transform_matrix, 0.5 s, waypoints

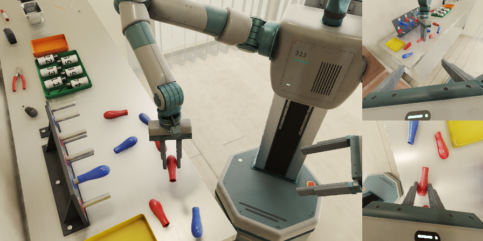R 531 -336 903, 16 9 -98, 49 -87 0, 34. L 511 43 1068, 9 -79 -61, -100 -10 -1, 128. Camera 1086 -49 1748, -64 -29 -72, -42 91 0
right matrix: 0.858 0.488 0.163 0.531 0.479 -0.873 0.094 -0.336 0.188 -0.002 -0.982 0.903; gripper: 0.034
left matrix: 0.050 -0.995 0.085 0.511 -0.607 -0.098 -0.789 0.043 0.793 -0.012 -0.609 1.068; gripper: 0.128

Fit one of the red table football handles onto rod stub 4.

right matrix: 0.961 -0.152 0.232 0.542 -0.153 -0.988 -0.015 -0.417 0.231 -0.021 -0.973 0.951; gripper: 0.000
left matrix: 0.050 -0.995 0.086 0.512 -0.607 -0.098 -0.788 0.043 0.793 -0.013 -0.609 1.068
